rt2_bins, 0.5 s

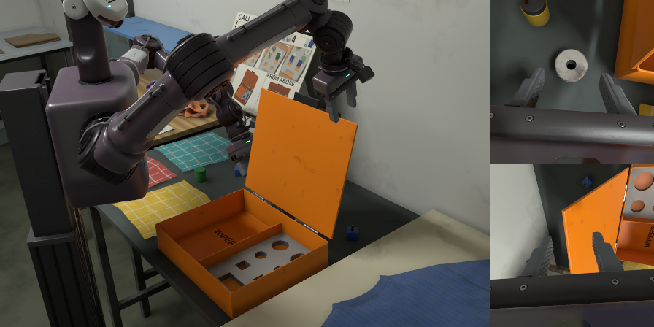R 594 -146 1186, 24 30 -93, -85 -40 -34, 50. L 458 191 862, 29 -50 -82, -87 -50 0, 69. Base. Camera 175 -1244 1646, 15 88 -45, 98 -20 -6

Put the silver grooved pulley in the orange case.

0 128 128 128 128 128 128 140 138 112 98 128 128 128 95 128 128 128
